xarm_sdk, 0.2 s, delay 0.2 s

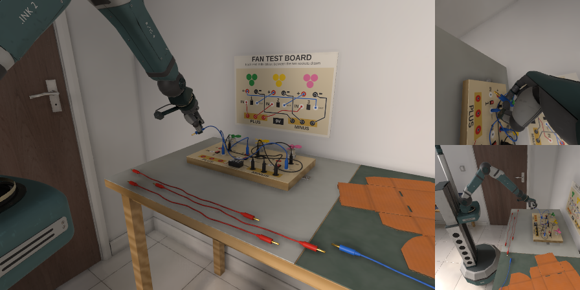R 704 -84 124, 24 -38 -89, 93 36 9, 0, tips 18 37 105, 19 56 108, 7 45 62. Base. Camera -124 -415 364, 90 30 -31, 31 -95 -3
arm.set_servo_cartesian([704.4, -84.4, 123.6, 174.1, 26.2, 108.7])
arm.set_gripper_position(0)
arm.move_thumb(18.4, 36.6, 105.0)
arm.move_index(18.6, 56.1, 107.7)
arm.move_middle(6.6, 44.9, 62.5)
base.move(0.0, 0.0, 0.0)

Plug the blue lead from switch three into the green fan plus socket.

arm.set_servo_cartesian([771.3, -120.3, 138.1, 172.9, 41.0, 115.8])
arm.set_gripper_position(1)
arm.move_thumb(19.2, 47.1, 99.3)
arm.move_index(21.5, 43.6, 99.1)
arm.move_middle(6.6, 45.0, 62.4)
base.move(0.1, 0.0, 0.0)
